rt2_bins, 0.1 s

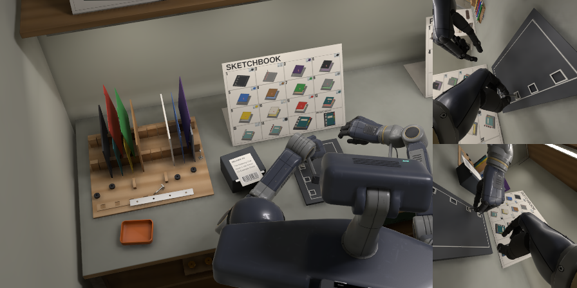R 668 8 97, 38 41 -83, 3 89 46, 9, tips 15 30 124, 15 64 126, 6 44 74, -10 40 66, -21 39 60. L 595 131 43, 27 38 -88, -63 77 13, 0, tips 15 -39 123, 16 -55 125, 7 -45 63, -10 -43 56, -22 -41 51. Base. Camera -486 124 1422, 61 18 -77, 23 -97 -4

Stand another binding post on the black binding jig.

0 128 128 128 128 128 128 231 128 128 128 128 128 128 128 128 128 128 128 128 128 128 128 127 128 127 125 118 128 255 128 128 129 128 128 128 128 128 128 128 128 128 128 128 128 128 128 128
